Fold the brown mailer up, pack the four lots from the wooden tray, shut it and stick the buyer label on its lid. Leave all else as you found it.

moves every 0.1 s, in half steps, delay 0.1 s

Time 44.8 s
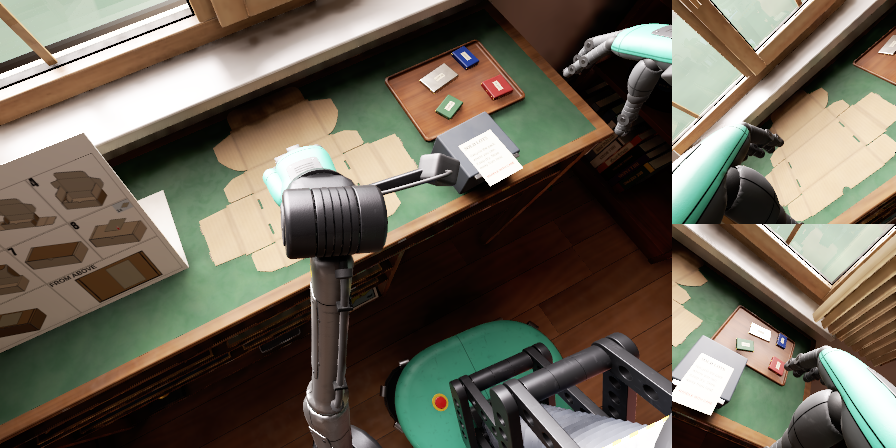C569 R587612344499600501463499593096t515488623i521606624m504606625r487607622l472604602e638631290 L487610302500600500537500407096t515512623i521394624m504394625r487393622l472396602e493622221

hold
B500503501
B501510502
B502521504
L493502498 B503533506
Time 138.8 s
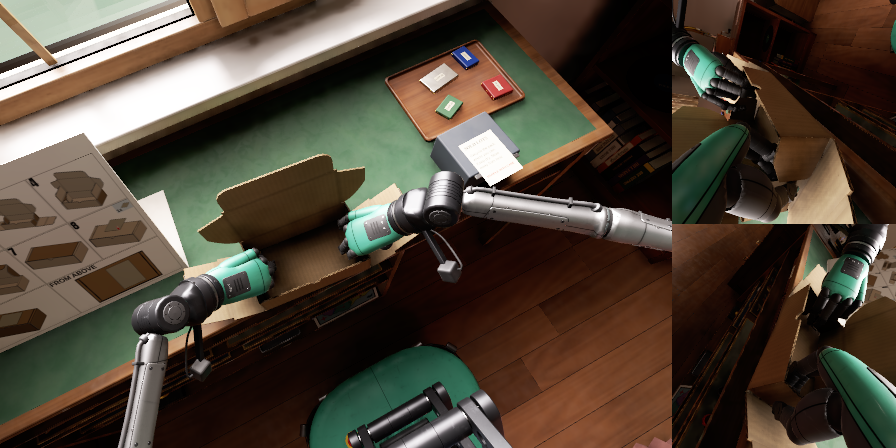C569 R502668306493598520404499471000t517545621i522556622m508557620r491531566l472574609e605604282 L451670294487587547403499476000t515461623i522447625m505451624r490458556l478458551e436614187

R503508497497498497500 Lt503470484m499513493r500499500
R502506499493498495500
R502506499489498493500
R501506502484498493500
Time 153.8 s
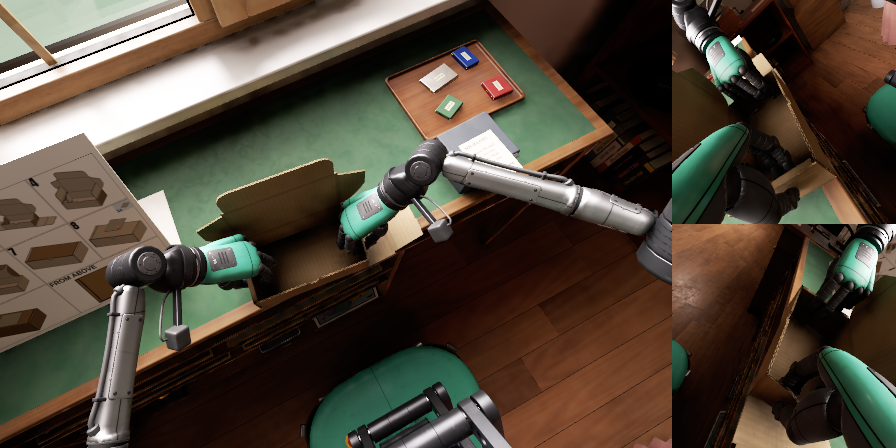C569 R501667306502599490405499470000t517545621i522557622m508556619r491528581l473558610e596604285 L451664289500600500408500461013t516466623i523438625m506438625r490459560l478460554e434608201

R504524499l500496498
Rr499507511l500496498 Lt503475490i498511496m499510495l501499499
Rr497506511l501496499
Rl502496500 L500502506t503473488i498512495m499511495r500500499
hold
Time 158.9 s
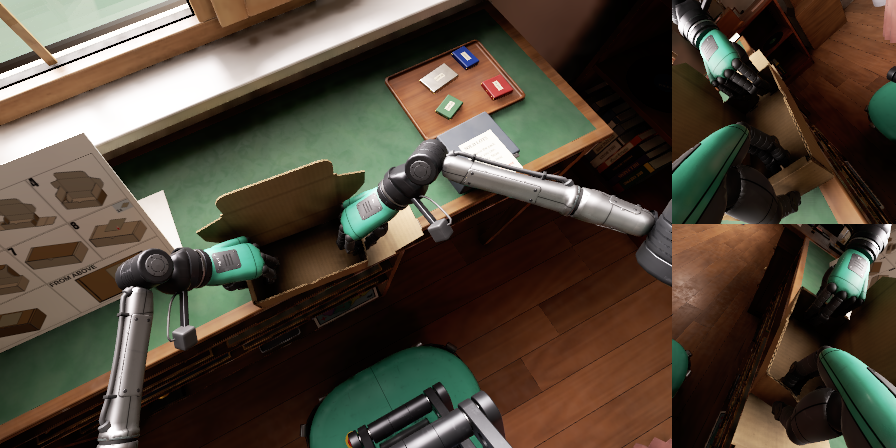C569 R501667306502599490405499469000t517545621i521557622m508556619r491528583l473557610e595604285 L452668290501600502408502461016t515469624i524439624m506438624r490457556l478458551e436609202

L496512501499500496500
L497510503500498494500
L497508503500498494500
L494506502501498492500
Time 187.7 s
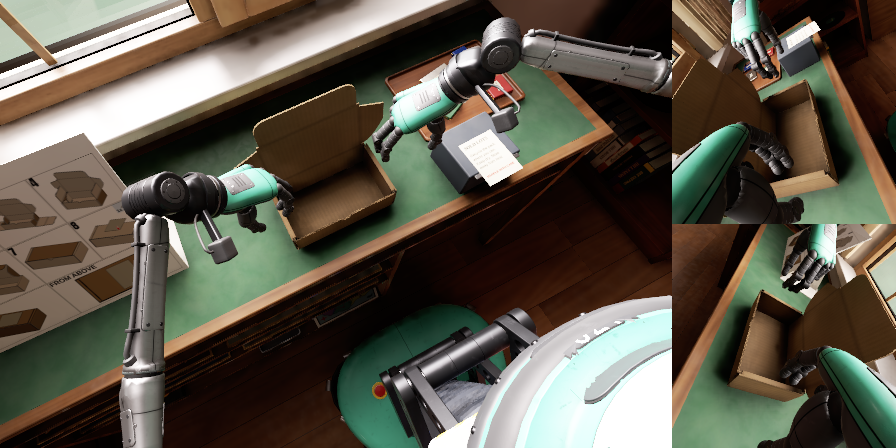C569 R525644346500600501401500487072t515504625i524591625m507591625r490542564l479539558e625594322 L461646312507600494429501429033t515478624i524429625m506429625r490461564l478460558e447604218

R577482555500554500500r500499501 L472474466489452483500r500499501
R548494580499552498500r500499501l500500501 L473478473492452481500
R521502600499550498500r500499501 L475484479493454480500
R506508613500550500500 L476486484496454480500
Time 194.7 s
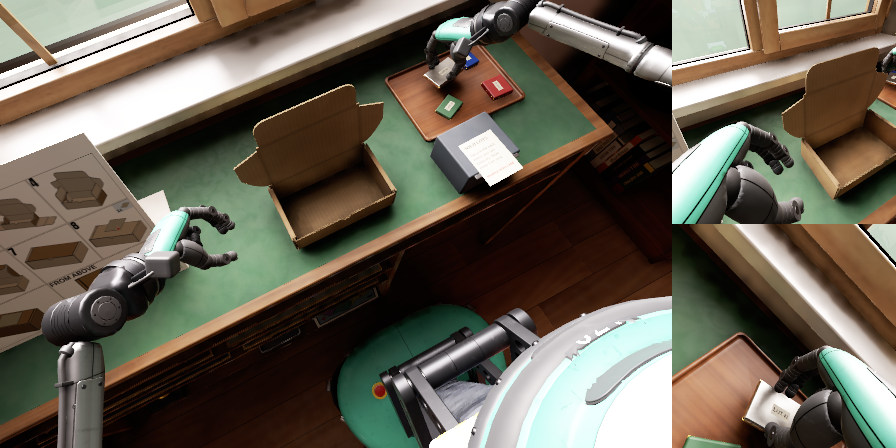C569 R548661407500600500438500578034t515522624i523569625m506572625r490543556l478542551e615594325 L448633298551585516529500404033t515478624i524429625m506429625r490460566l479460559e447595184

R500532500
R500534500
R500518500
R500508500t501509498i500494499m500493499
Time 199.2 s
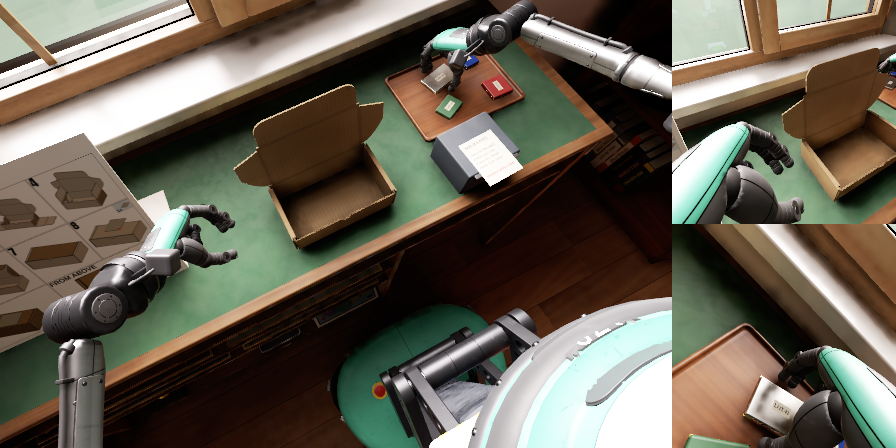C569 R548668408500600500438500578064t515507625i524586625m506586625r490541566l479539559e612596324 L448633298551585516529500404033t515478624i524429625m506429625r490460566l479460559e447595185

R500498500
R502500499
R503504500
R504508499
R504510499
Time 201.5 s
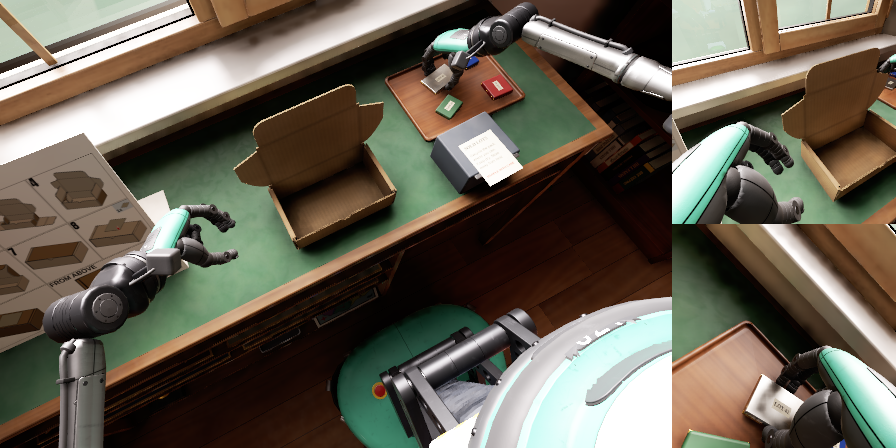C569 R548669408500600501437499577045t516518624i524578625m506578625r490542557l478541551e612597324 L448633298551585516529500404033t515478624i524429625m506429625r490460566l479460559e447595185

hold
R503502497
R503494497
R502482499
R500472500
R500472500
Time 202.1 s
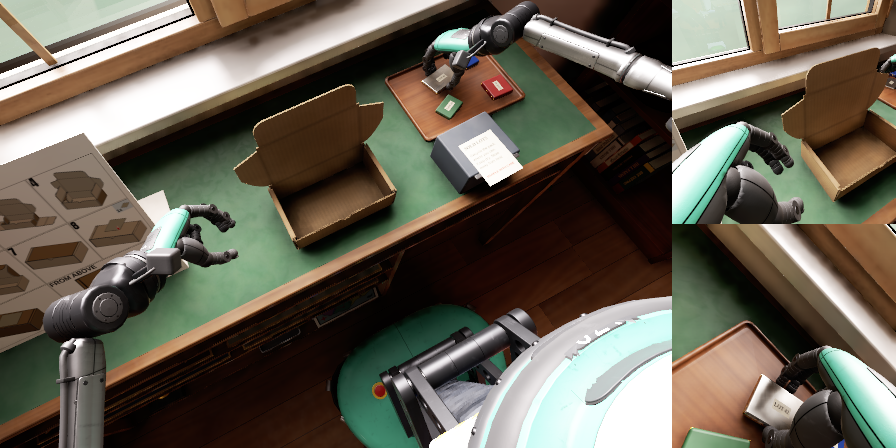C569 R548668408500600500437500577045t515517624i524577625m506578625r490542556l478542551e613596324 L448633298551585516529500404033t515478624i524429625m506429625r490460566l479460559e447595185

R500482500
hold
R500498500
hold
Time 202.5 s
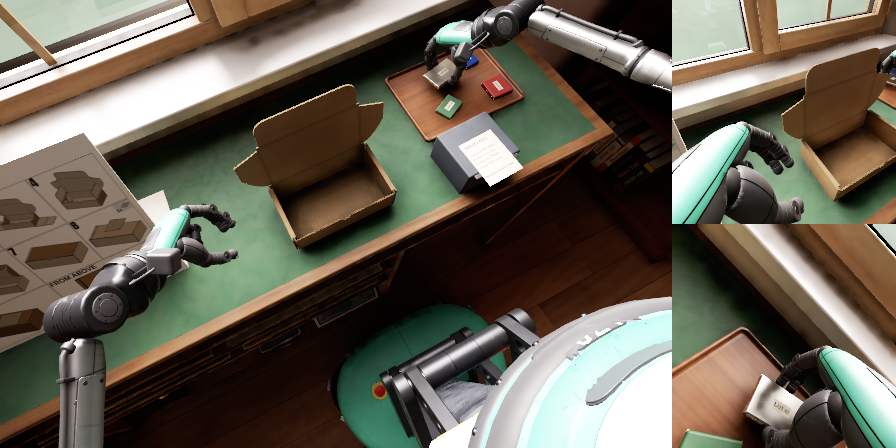C569 R549664408500600500437500577045t515517624i524577625m506578625r490542556l478542551e614595324 L448633298551585516529500404033t515478624i524429625m506429625r490460566l479460559e447595185

hold
R499472496
R494430490
R486406470500494500500
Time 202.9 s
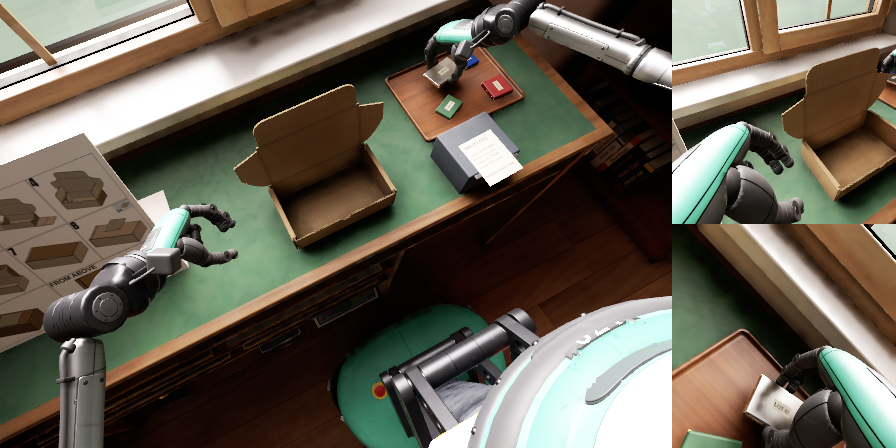C569 R548661407500600500437500577045t515517624i524577625m506578625r490542556l478542551e615595324 L448633299551585516529500404033t515478624i524429625m506429625r490460566l479460559e447595185

R477412444500484500500
R473434421498476501500
R474452407498468501500
R479470397497460500500e551484486
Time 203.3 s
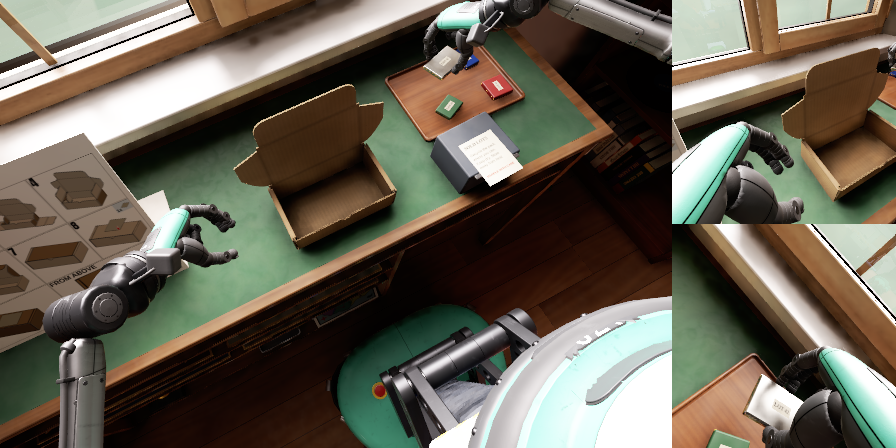C569 R544645396500600501428499570045t515517624i524577625m506578625r490542556l478542551e625591324 L448633298551585516529500404033t515478624i524429625m506429625r490460566l479460559e447595185

R484484391497456500500
R489492387497452500500
R489496384497452500500
R490496386498452501500
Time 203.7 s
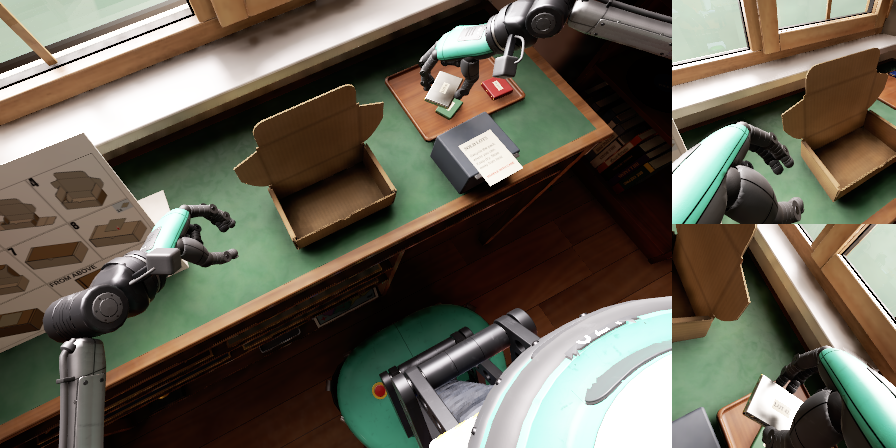C569 R541642374500600501411500545045t515517624i524577625m506578625r490542556l478542551e634589321 L448633298551585516529500404033t515478624i524429625m506429625r490460566l479460559e447595185

R489496384498452501500
R478498393497452500500
R457500405497454500500
R434506422497456500500
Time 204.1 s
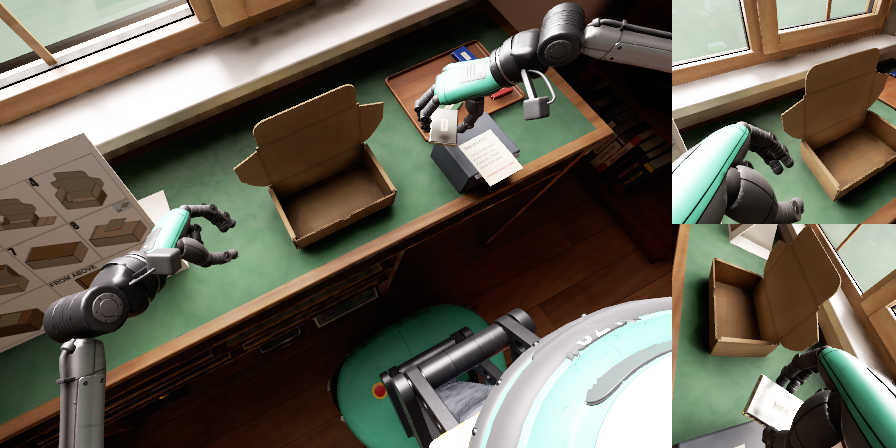C569 R537641350500600501401500511045t515517624i524577625m506578625r490542556l478542551e639589318 L448633298551585516529500404033t515478624i524429625m506429625r490460566l479460559e447595185

R414508434498458501500
R403510443500462500500e414530525
R398510447500464500500e406526524
R397512455500472500500e402524520
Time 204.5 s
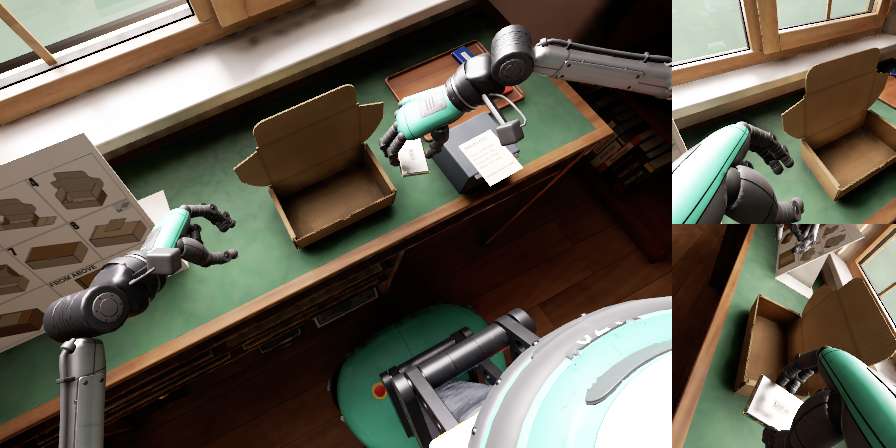C569 R519643338500600501401500484045t515517624i524577625m506578625r490542556l478542551e623594322 L448633298551585516529500404033t515478624i524429625m506429625r490460566l479460559e447595185

R394516464498482501500e400524511
R393518472500490500500
R392520473501492502500
R396524475501494502500
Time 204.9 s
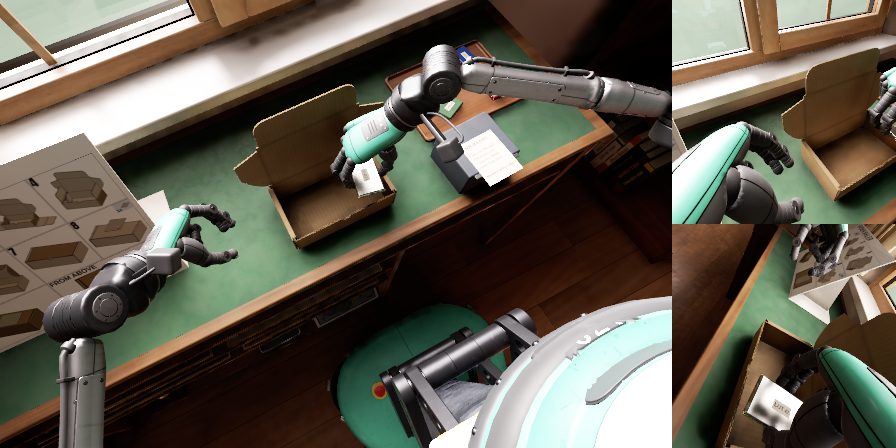C569 R500646332501600500403501474045t515517624i524577625m506578625r490542556l478542551e607598324 L448633298551585516529500404033t515478624i524429625m506429625r490460566l479460559e447595185

R400532474501494502500
R417550478501494502500
R435576481501494502500
R463578490501496502500
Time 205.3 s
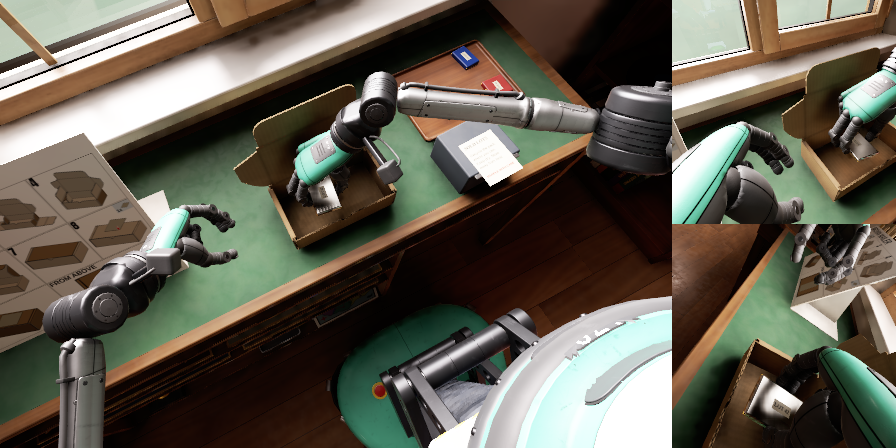C569 R482655327501600500405501469045t515517624i524577625m506578625r490542556l478542551e587600321 L448633298551585516529500404033t515478624i524429625m506429625r490460566l479460559e447595185

R485556494
R498534501
R503526500t502516497i499492499m500490497r500501499
R501524502
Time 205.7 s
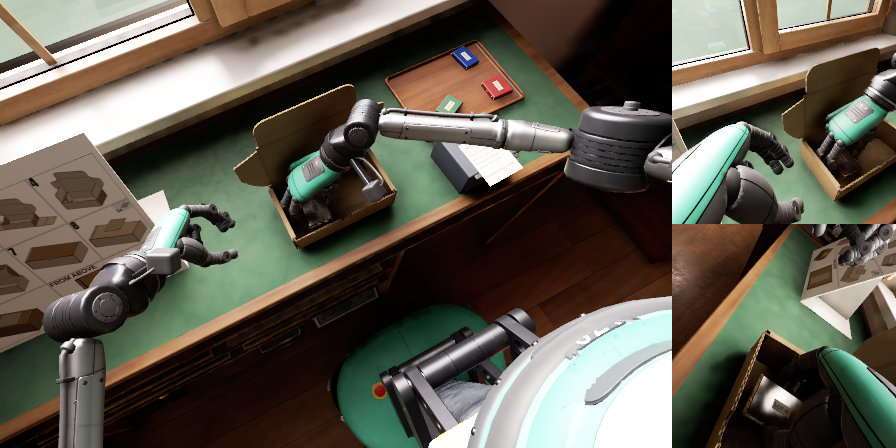C569 R478665326500600500405500468045t515517624i524577625m506578625r490542556l478542551e580603316 L448633298551585516529500404033t515478624i524429625m506429625r490460566l479460559e447595185

R500524500
R500518500
hold
hold
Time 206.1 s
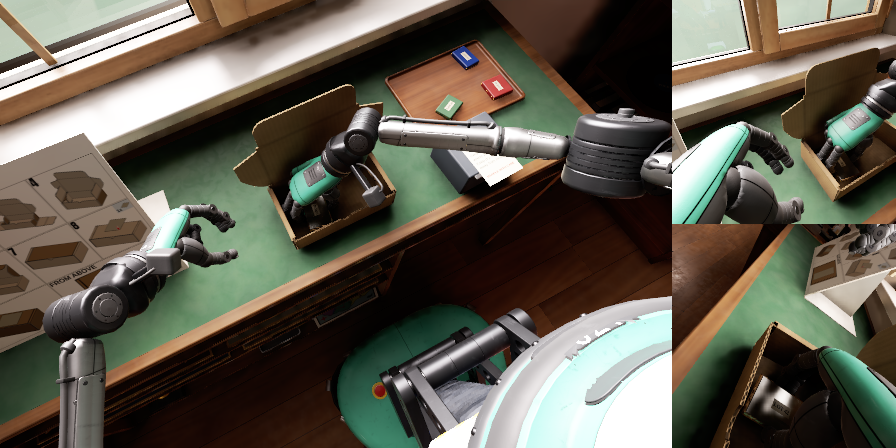C569 R478669326500600500405500468045t516517624i523577625m506577625r490543556l478542551e579604315 L448633298551585516529500404033t515478624i524429625m506429625r490460566l479460559e447595185

Rt500512498i499495499m500494498
Rt500503500i500498500m500498500
Rt500499500i500501500m500501500
Rt500499500i500502500m500501500
Rt500499500i500503500m500502500
Rt500498500i500503500m500503500
Rt500494500i500507500m500506500r500499502l500499501
Rt499494500i500507500m500507500r500498504
Ri501507500m500507500r500499503l501498505
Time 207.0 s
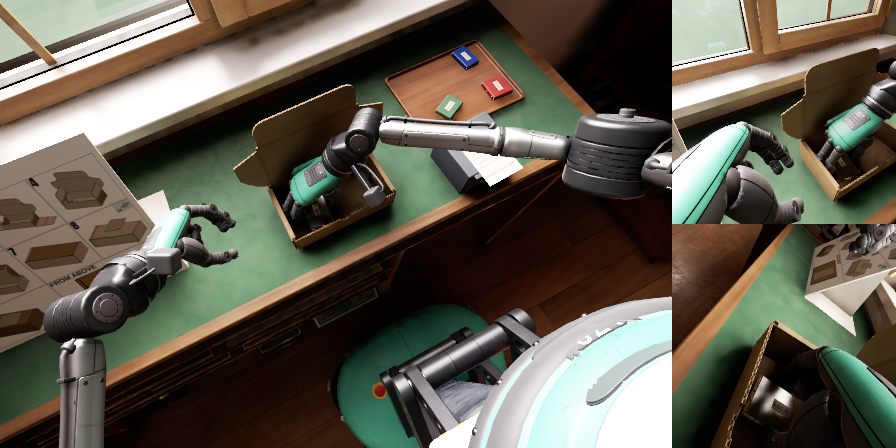C569 R478669326500600501405500468056t516511624i523582625m507582625r490542557l478541552e579604315 L448633298551585516529500404033t515478624i524429625m506429625r490460566l479460559e447595185

Rt499499500m500505501r500499506l501499504
R500502500
Rt500501500r500499504l500500502
R500492500t500501500i500498500
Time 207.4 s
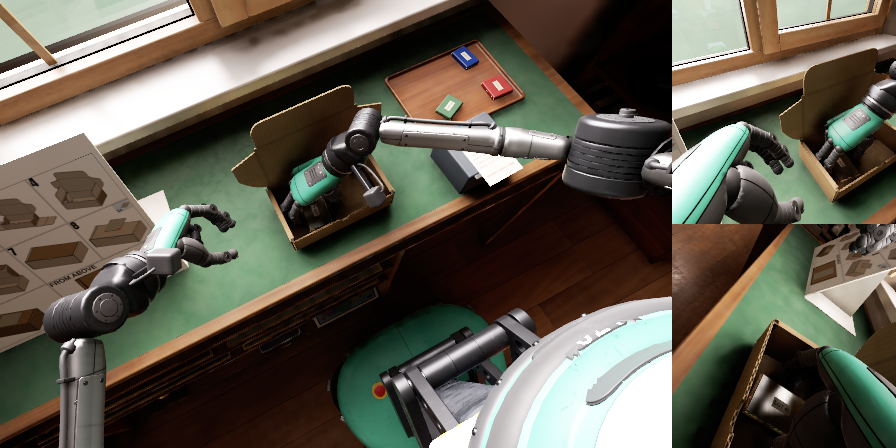C569 R478669326500600501405500468062t515509624i524587625m506585625r490540563l479540556e579604315 L448633298551585516529500404033t515478624i524429625m506429625r490460566l479460559e447595185

R500452497i500497500r500500502l500500502
R506412498m499500500e524474532
R523400502500502500500m500498500l500500502
R547418510m500497500
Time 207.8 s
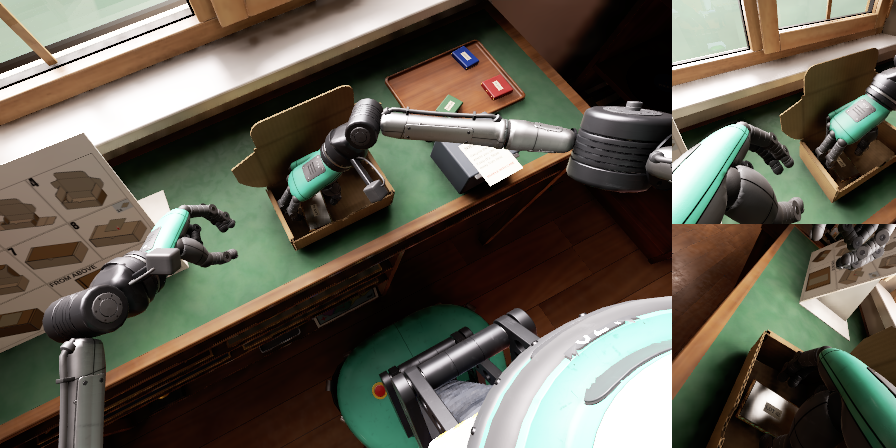C569 R478661326500600501405500468061t515510624i524584625m506587626r490540565l478539558e582602317 L448633298551585516529500404033t515478624i524429625m506429625r490460566l479460559e447595185

R576444520497506500500
R600464529499508498500
R612476531499510498500
R614476533499510498500
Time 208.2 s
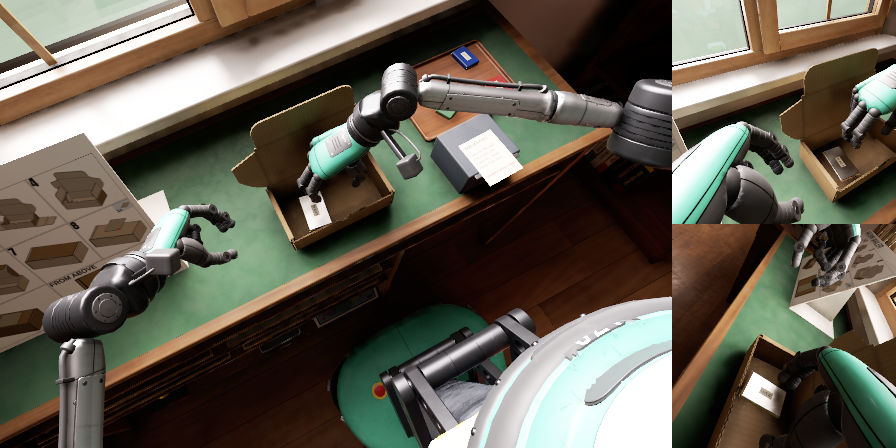C569 R492648329500600501404500472060t515510624i524584625m506585626r490540566l478539559e597600323 L448633298551585516529500404033t515478624i524429625m506429625r490460566l479460559e447595185

R614476533497512500500
R612478537500516500500e608470495
R608482545499530498500
R605486553499542498500
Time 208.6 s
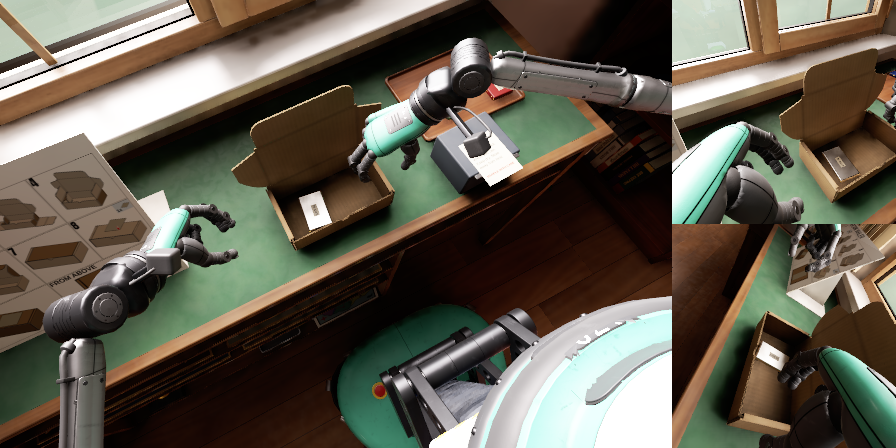C569 R514644336499600501402499480060t515510624i524584625m506585626r490540566l478539559e619596323 L448633298551585516529500404033t515478624i524429625m506429625r490460566l479460559e447595185

R604490556499550498500
R603490557500550500500
R596494565500552500500
R589500575500556500500
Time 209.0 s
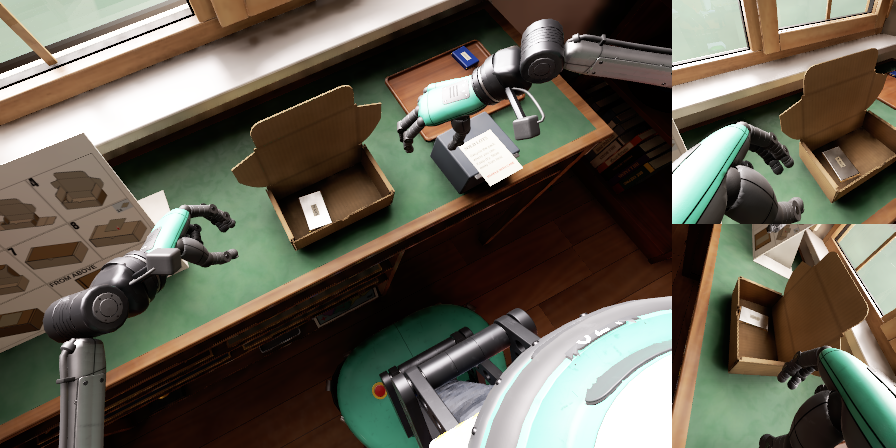C569 R535641347499600500401499512060t515510624i524584625m506585626r490540566l478539559e638589318 L448633298551585516529500404033t515478624i524429625m506429625r490460566l479460559e447595185

R584506581500558497500
R583508584500558497500
R583508584502558499500
R583508584500558500500
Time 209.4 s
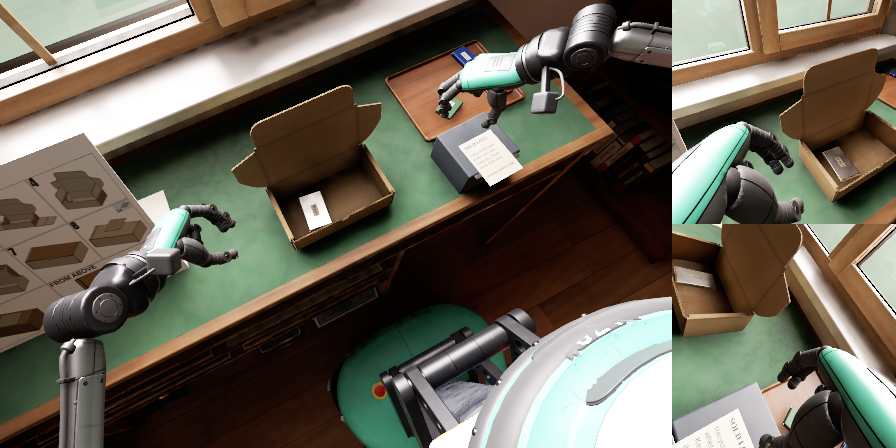C569 R552642362500600500413500549060t515510624i524584625m506585626r490540566l478539559e648583314 L448633298551585516529500404033t515478624i524429625m506429625r490460566l479460559e447595185

R582506582500558500500
R578508584502558499500
R570520587502552499500
R559532589502546499500
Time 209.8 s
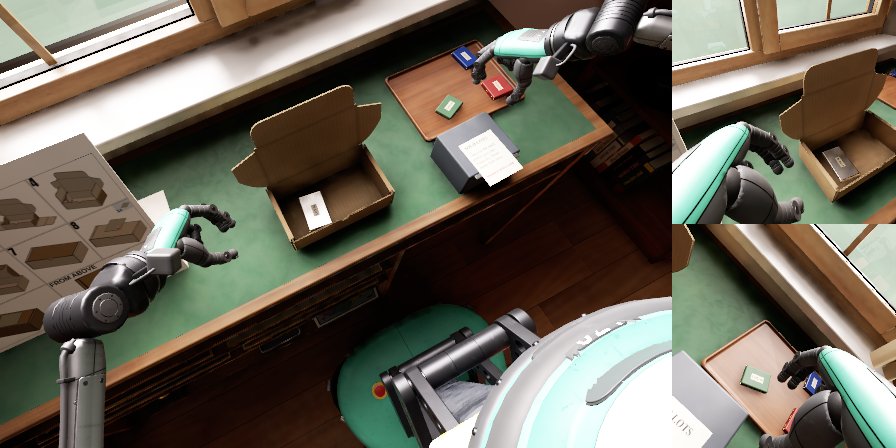C569 R568644379499600500439500579060t515510624i524584625m506585626r490540566l478539559e652581312 L448633298551585516529500404033t515478624i524429625m506429625r490460566l479460559e447595185

R547546591502538499500e464528520
R535548585502530499500
R519534554502518499500
hold
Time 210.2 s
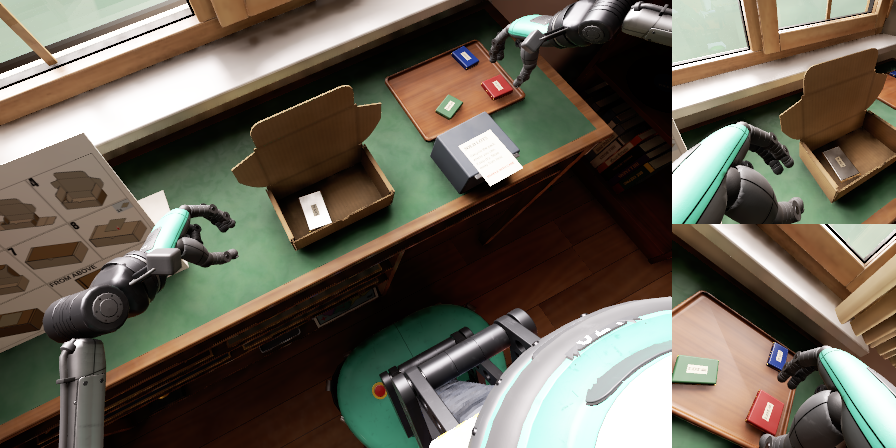C569 R578652397499600500463500593060t515510624i524584625m506585626r490540566l478539559e646585315 L448633298551585516529500404033t515478624i524429625m506429625r490460566l479460559e447595185

R498500501
hold
hold
hold
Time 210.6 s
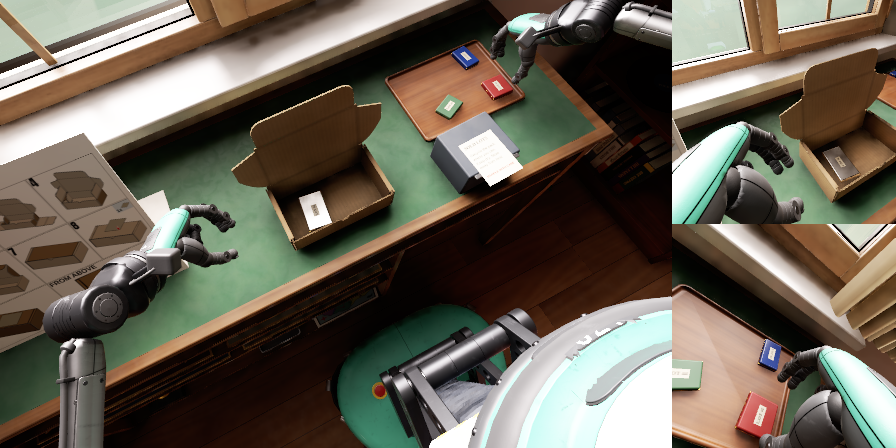C569 R579653400500600500466500594060t515510624i524584625m506585626r490540566l478539559e644587315 L448633298551585516529500404033t515478624i524429625m506429625r490460566l479460559e447595185

hold
R497500500
hold
hold
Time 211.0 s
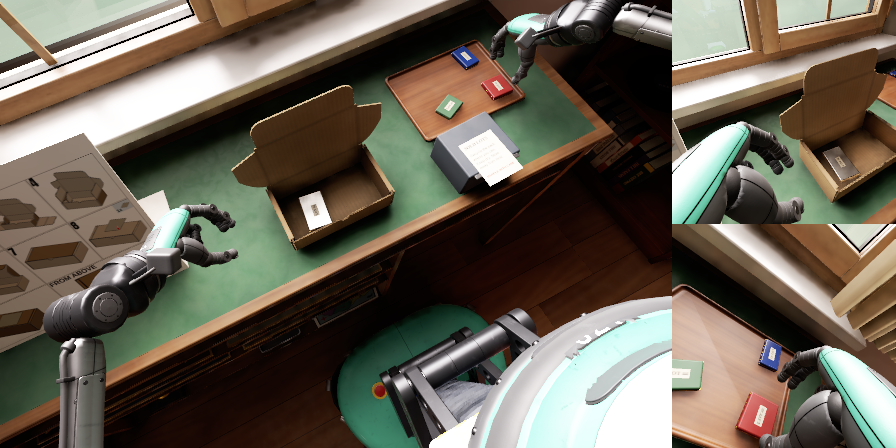C569 R579653400500600500466500594060t515510624i524584625m506585626r490540566l478539559e644587315 L448633298551585516529500404033t515478624i524429625m506429625r490460566l479460559e447595185

hold
R500534503500490500500t500497500i500503500m500503500
R500564506500484500500t500496500
R500570503500486500500
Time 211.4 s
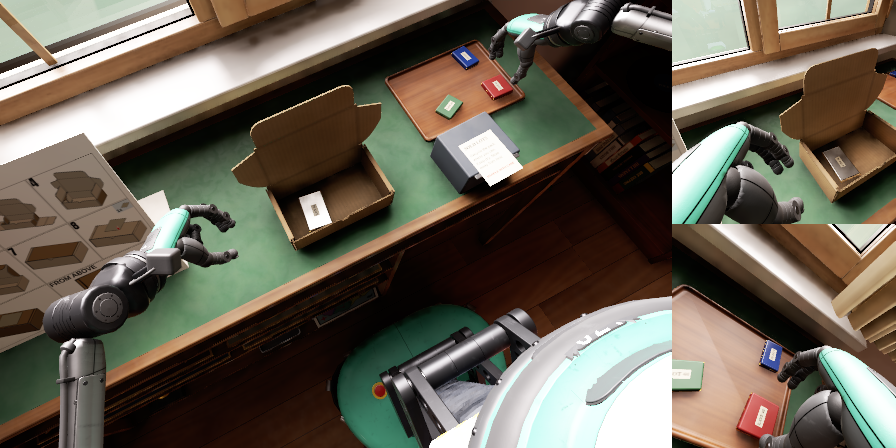C569 R579655400500600501464499593061t515509624i524585625m506585626r490540566l478539559e643588315 L448633298551585516529500404033t515478624i524429625m506429625r490460566l479460559e447595185

R498548501500494500500
R500534500
R502530499
R502520499
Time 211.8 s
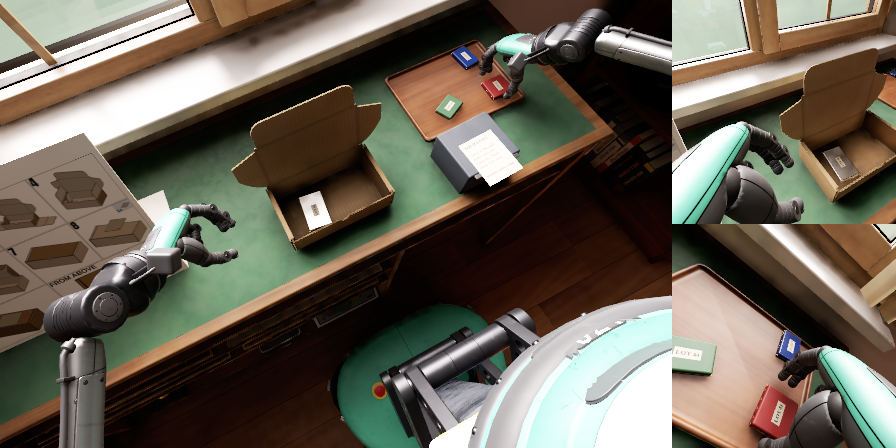C569 R578666401500600500458500591066t515506624i524587625m506587626r490540566l478539559e639592316 L448633299551585516529500404033t515478624i524429625m506429625r490460566l479460559e447595185

hold
hold
Rt500503500i500496500m500497500
R500502497t500505500i500494500m500495500
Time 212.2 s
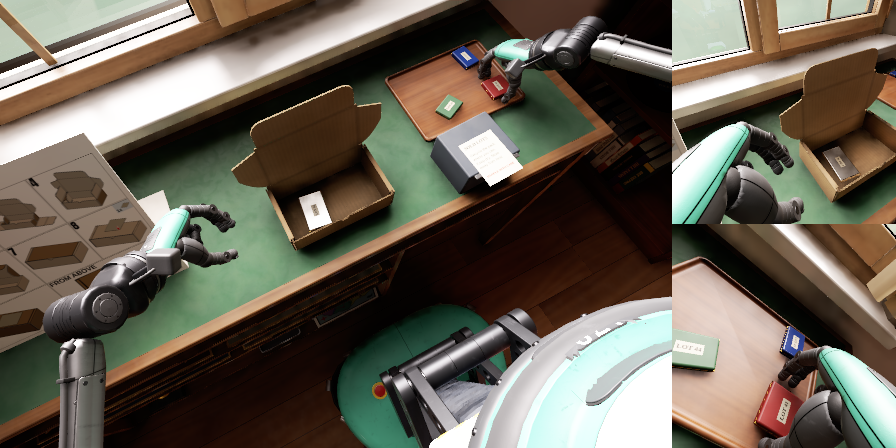C569 R578669401500600500458500591065t515507624i524586625m506587625r490540566l478539559e639593315 L448633298551585516529500404033t515478624i524429625m506429625r490460566l479460559e447595185

R502502496t500505500i500494500
Rt500505500i500494500m500495500
R503500497t500504500i500495500m500495500
Rt500504500i500495500m500495500
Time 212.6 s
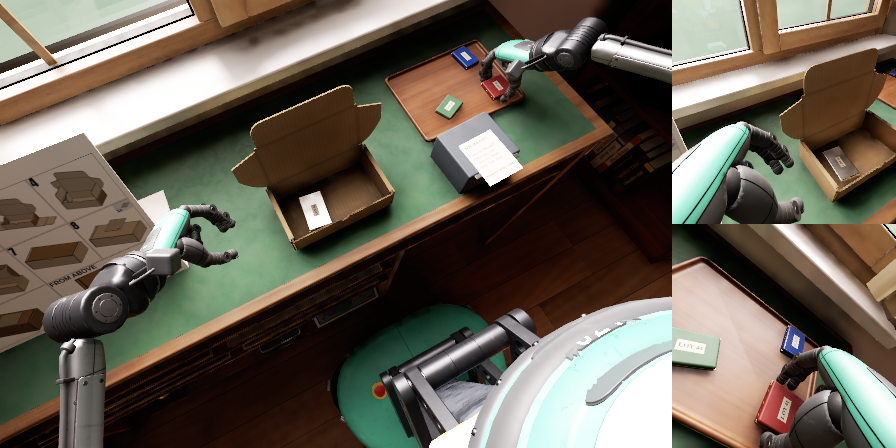C569 R579669400500600501458499591053t515512624i524579625m506583625r490540566l478539559e639593315 L448633298551585516529500404033t515478624i524429625m506429625r490460566l479460559e447595185

Rt500504500i499500500m500495500
Rt500499500m500495500
Rm500495500
Rt500505500i500498500m500499500
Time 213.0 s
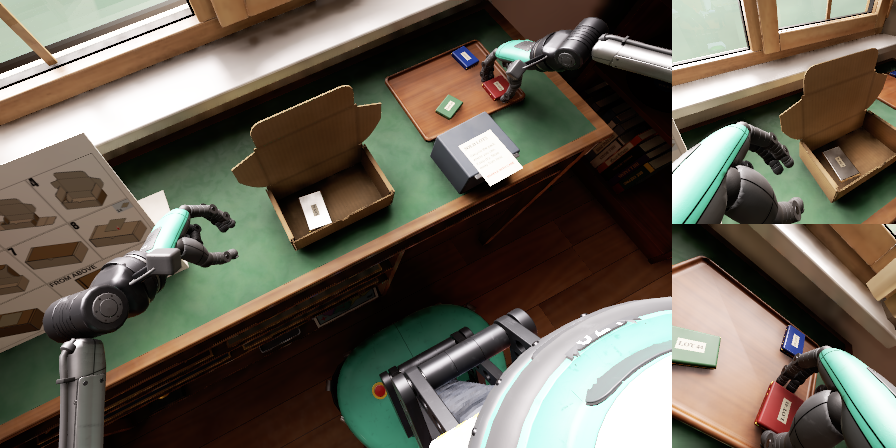C569 R579669400500600500458500591050t515513625i523578625m506578625r490540566l478539559e639593315 L448633298551585516529500404033t515478624i524429625m506429625r490460566l479460559e447595185

R499488498t500513499i500494500m500497499r500500498l501500498
R499474498t501520497i500492499m500494498r500500497
R498464501i499492499m500492498l501500497
R501466502t501518497i499490499m500490498r500500497
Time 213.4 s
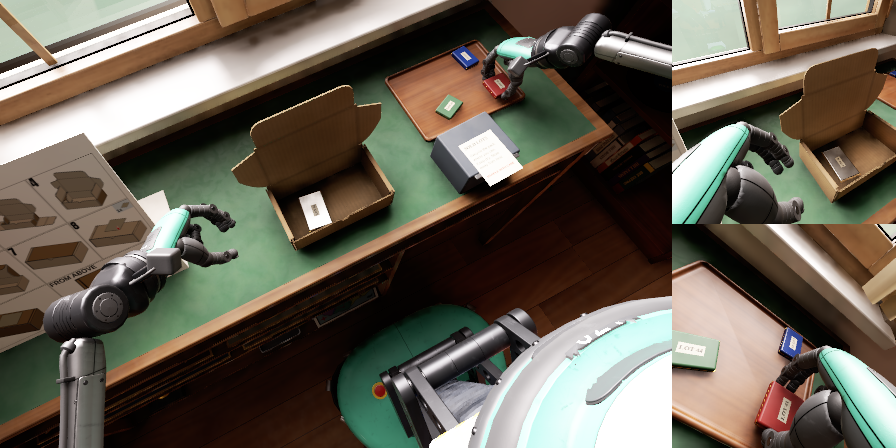C569 R579666400500600500458500591047t515516624i524577625m506578625r490540563l479539557e640592315 L448633298551585516529500404033t515478624i524429625m506429625r490460566l479460559e447595185

R501478502r500500497l500500498
R500490500l500500498
Rr500500497l500501498
hold
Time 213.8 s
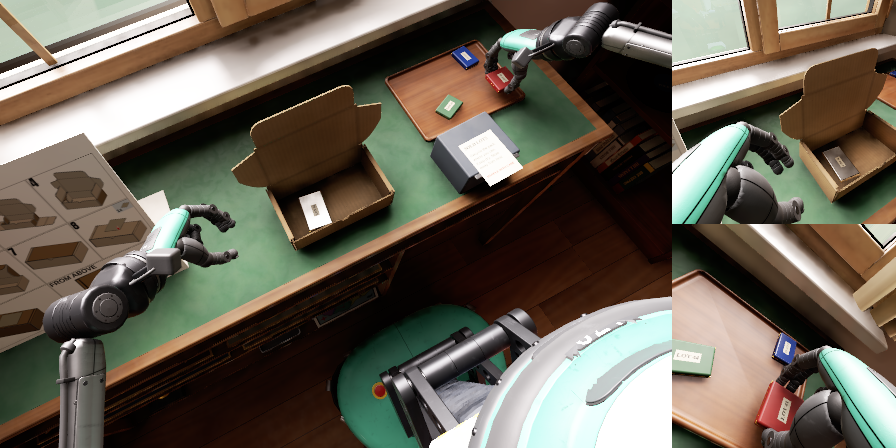C569 R579662400500600500458500591047t515515624i524577626m507578625r491540560l479540555e642590315 L448633298551585516529500404033t515478624i524429625m506429625r490460566l479460559e447595185

Rr499501497l500501498
hold
hold
R502498499i499490498r500501499l500501498
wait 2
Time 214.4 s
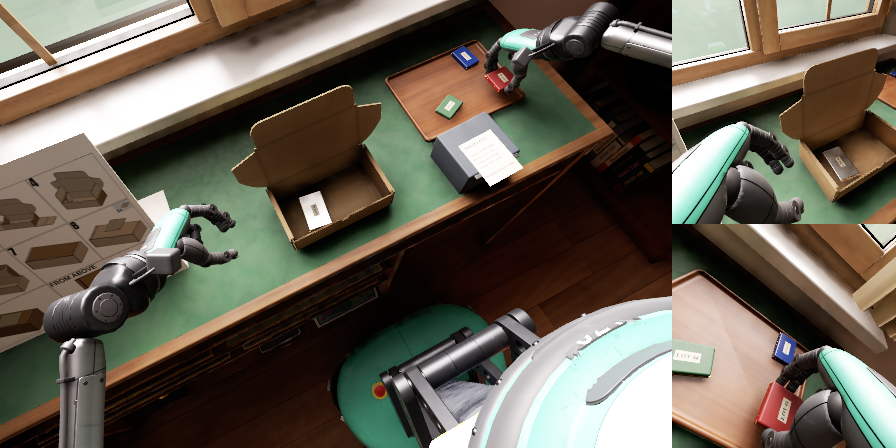C569 R579662400500600500458500591047t515515624i524577626m507577625r490541557l478541552e642590315 L448633298551585516529500404033t515478624i524429625m506429625r490460566l479460559e447595185

Rt502518497r500502499
hold
hold
R495456491
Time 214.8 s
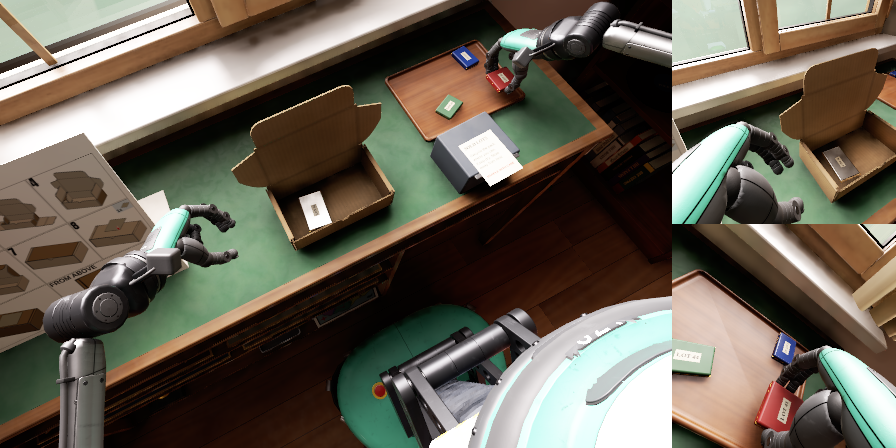C569 R579662400500600500458500591047t516515624i524577625m506577625r490543556l478542551e642590315 L448633298551585516529500404033t515478624i524429625m506429625r490460566l479460559e447595185

R490416479500498500500
R481402453500486500500
R470424426500474500500
R452450412498462501500
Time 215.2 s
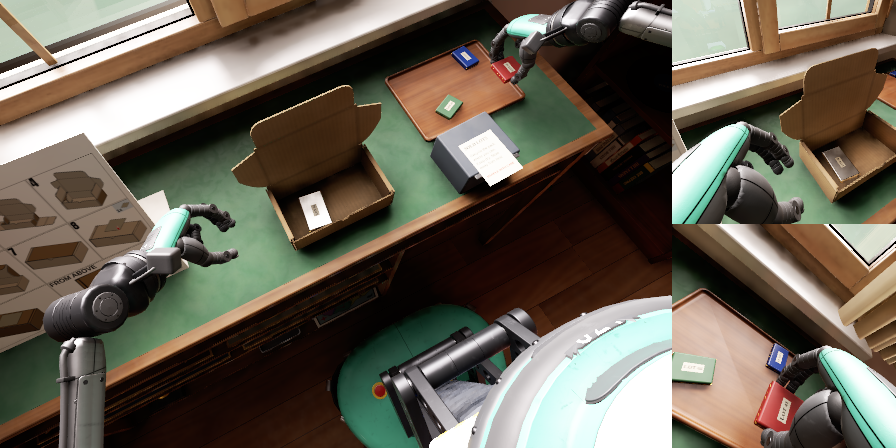C569 R577650396500600501456499590047t516515624i523577625m506577625r490543556l478542551e647585314 L448633299551585516529500404033t515478624i524429625m506429625r490460566l479460559e447595185

R440468412498456501500
R428484414497450500500
R421492415497448500500
R418496415498446501500e486506512
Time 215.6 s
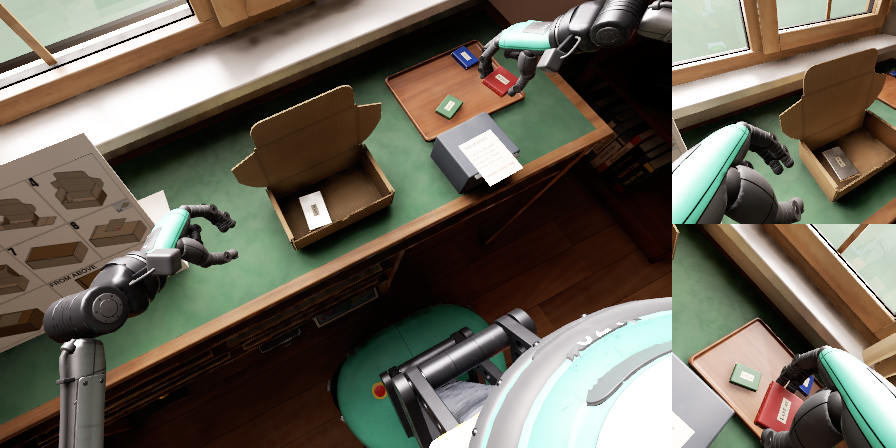C569 R567642379500600501432499574047t516515624i523577625m506577625r490543556l478542551e651580312 L448633298551585516529500404033t515478624i524429625m506429625r490460566l479460559e447595185

R418494415498446501500
R419494416498446501500
R419494416498446501500
R419498419500448500500
